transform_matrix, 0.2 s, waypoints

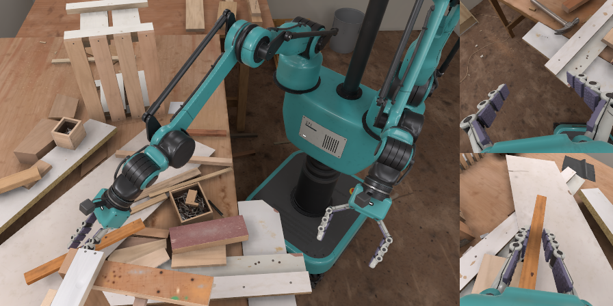R 940 -196 99, 72 -20 -66, -28 -96 -1, 27. L 536 294 122, 66 10 -75, 15 -99 0, 116. Camera 1046 348 943, -52 -42 -75, -65 76 3
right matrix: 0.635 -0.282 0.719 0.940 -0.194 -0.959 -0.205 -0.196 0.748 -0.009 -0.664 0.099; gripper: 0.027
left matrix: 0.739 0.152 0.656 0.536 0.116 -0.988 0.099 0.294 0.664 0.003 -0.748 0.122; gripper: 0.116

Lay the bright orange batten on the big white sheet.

right matrix: 0.634 -0.250 0.732 0.969 -0.176 -0.968 -0.178 -0.236 0.753 -0.016 -0.658 0.090; gripper: 0.001
left matrix: 0.738 0.156 0.656 0.536 0.121 -0.988 0.098 0.295 0.663 0.007 -0.748 0.122
